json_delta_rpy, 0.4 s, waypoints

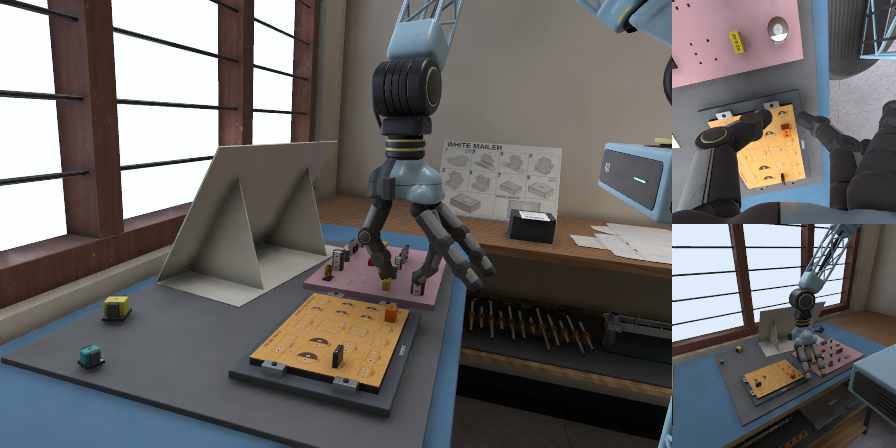R 472 146 100, -7 0 -100, -98 21 7, 32, tips 0 -29 176, 30 124 157, 0 27 178, -30 121 161. Base. Camera 346 827 330, 33 -92 -23, -94 -35 6

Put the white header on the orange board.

{"arm": {"position": {"x": -1.8, "y": -118.3, "z": 3.0}, "rotation": {"roll": -0.5, "pitch": -1.0, "yaw": -30.3}, "grip": 0.24, "thumb": {"thumb_x": 0.0, "thumb_y": -2.3, "thumb_z": 0.2}, "index": {"index_x": 0.0, "index_y": 0.6, "index_z": 0.0}, "middle": {"middle_x": 0.0, "middle_y": 1.6, "middle_z": 0.0}, "ring": {"ring_x": 0.0, "ring_y": 3.8, "ring_z": -3.5}}, "base": {"forward": 0.1, "left": 0.0, "turn_left": 0.1}}
